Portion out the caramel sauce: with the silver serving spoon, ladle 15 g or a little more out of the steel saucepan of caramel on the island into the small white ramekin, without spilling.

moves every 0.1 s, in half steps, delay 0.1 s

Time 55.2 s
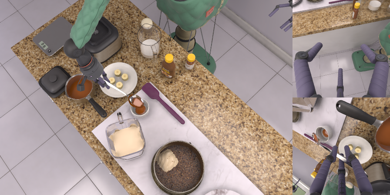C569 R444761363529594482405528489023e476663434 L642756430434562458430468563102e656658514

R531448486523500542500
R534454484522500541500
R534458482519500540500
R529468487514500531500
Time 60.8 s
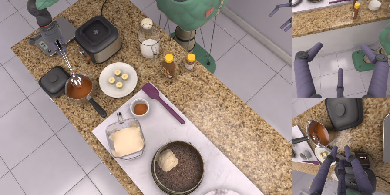C569 R388765408510596475416522550023e457669450 L642756430434562458430468563102e655659514

R505514488524500512500
R502542499509500504500
R498566508494500497500
R498578508480500492500
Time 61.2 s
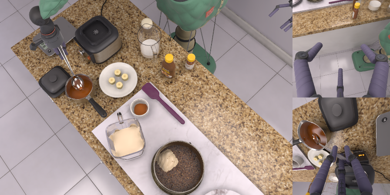C569 R389767405504599487415510552023e458670447 L642756430434562458430468564102e655658514

R499578503474500489500
R505566493471500488500
R510552485471500488500
R511540483470500486500
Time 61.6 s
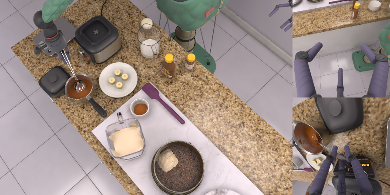C569 R389779406509597477416520550023e454677448 L642756431434562458430468563102e655658514

R509532484469500485500
R507530492464500483500
R501528502458502481500
R498526508455502479500
